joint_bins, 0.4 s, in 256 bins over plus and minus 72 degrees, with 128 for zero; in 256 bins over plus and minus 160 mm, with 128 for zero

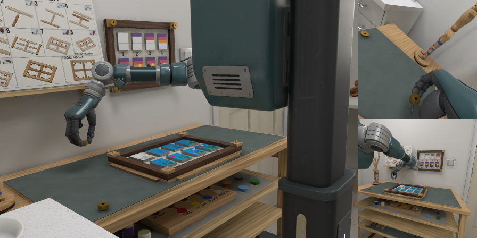R joints 71 16 -74 70 95 -66 -49, 573 101 109, 1 0 -100, -8 100 0, 19, tips 15 30 125, 23 63 125, 6 63 125, -10 42 56, -22 42 51. Torso joints 702. Base. Camera -322 611 357, 68 -71 -19, -73 -69 -4

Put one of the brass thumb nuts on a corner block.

128 129 126 127 134 125 116 10 128 128 128 128 128 128 128 128 128 128 129 127 128 128 128 127 128 128 128
